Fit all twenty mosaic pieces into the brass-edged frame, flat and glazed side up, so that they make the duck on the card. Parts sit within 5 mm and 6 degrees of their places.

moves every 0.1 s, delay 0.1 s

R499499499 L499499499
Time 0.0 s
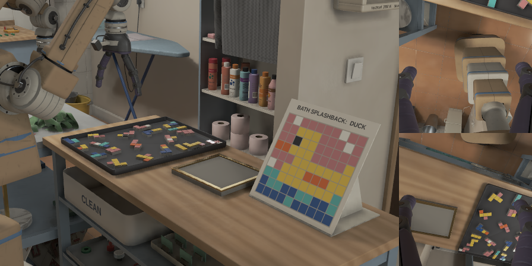C519 R450598630500600500420500560126t500426646i500574647e453524573 L390618684500600500580500440126t500575646i500426647e335537683

R499496499e505503505 L499496499
R499489499e513503510 L499489499e502496503
R499481499e514498512 L499481499e503491505
R499477499e507489509 L499477499e503487505
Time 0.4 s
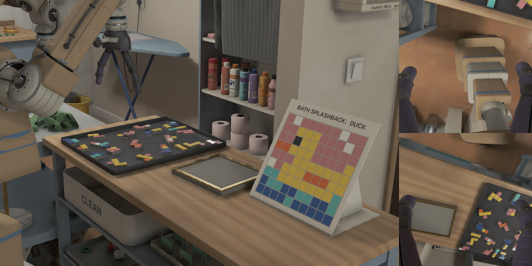C519 R450595630500600500420500560126t500426646i500574647e456525575 L390615684500600500580500440126t500575646i500426647e335536683

R498478499e501482505 L498478499e504487504
R498483499e500483503 L498482499e504491505
R499491499e500491503 Le504499505
hold
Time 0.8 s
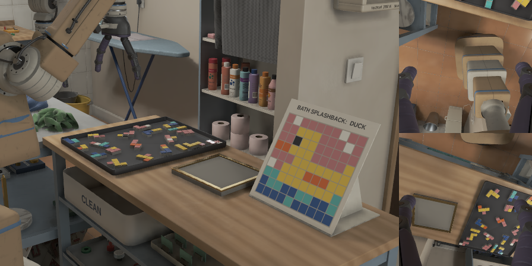C519 R450587630500600500420500560126t500426646i500574647e458518576 L390606684500600500580500440126t500575646i500426647e336530685

hold
hold
hold
R504498491e502498493 L499490499500490500500e501493494
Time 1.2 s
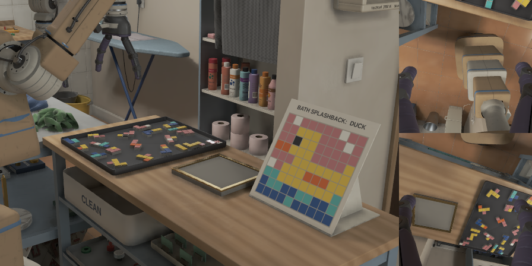C519 R450587630500600500420500560126t500426646i500574647e458517576 L390607684500600500580500440126t500575646i500426647e336531686

R510499483e504496483 L499482499500479500500e499485488
R515499476e504494475 L499475498500470500500e498479482
R518498472e503493471 L499471498500464500500e498476477
R516498475e502494475 L499470499500462500500e499477474
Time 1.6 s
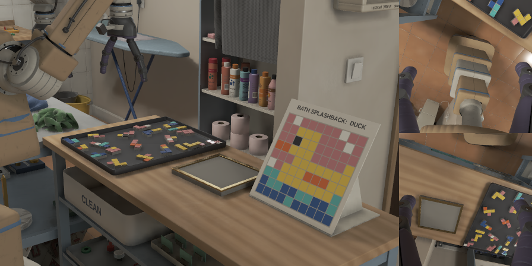C519 R455587623500600500420500560126t500426646i500574647e459516568 L390599684500600500596500472126t500575646i500426647e335525681

R512499480e502498482 L498469500500461500500e499479473
R508499486 L494470500500462500500e498483477
R505499491 L490471501500461500500e496486481
R501498496 L486474502500462500500e493488486
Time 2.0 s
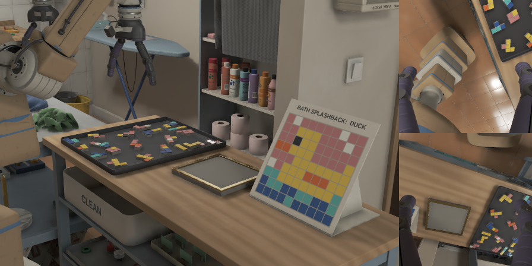C519 R461587614500600500420500560126t500426646i500574647e461514559 L388585684500600500595500531126t500575646i500426647e333515670

L481477502500462500500e490490490
L475482503500461500500e484491495
L472488503500462500500e480492499
L470492504500462500500e478494502
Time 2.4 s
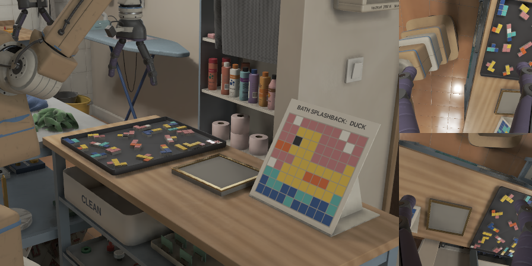C519 R461587614500600500420500560126t500426646i500574647e461514558 L380576686501600500562499579126t500575646i500426647e326510666

L470496504500462501500e477496503
L469498504499461501500e476498506
L469499504499461500500e475498504
L469499504500461500500e475500504
